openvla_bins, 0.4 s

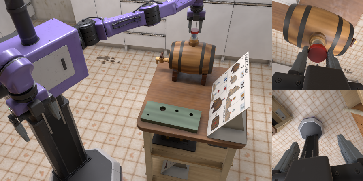R -276 100 746, 7 73 68, -67 54 -51, 94. L 334 -346 1465, 8 73 68, -98 -6 17, 45. Base. Camera 1098, -7 -73 -68

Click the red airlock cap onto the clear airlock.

128 128 128 128 128 128 255 127 123 123 128 128 128 159 128 128 128
